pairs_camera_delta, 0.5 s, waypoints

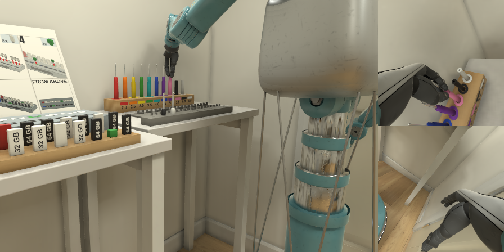R 525 182 1166, -3 98 20, -61 -18 78, 96, tips 15 -12 123, 21 106 124, 4 106 125. L -77 -222 1262, -3 97 23, 36 23 -91, 1, tips 15 -37 124, 24 -54 124, 6 -52 122. Base. Camera 962, 2 -98 -19

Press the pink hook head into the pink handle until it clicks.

R: position x=-1 y=+1 z=+1 rotation rx=-0.5 ry=+0.5 rz=-0.2 thumb thumb_x=+0 thumb_y=+0 thumb_z=+0 index index_x=+0 index_y=+0 index_z=+0 | L: position x=-2 y=+6 z=-1 rotation rx=-0.9 ry=-0.2 rz=-0.2 grip=-1 thumb thumb_x=+1 thumb_y=-11 thumb_z=-3 index index_x=-1 index_y=+1 index_z=+0 middle middle_x=+0 middle_y=-2 middle_z=+2 | base forward=+0 left=+0 turn_left=+0.0
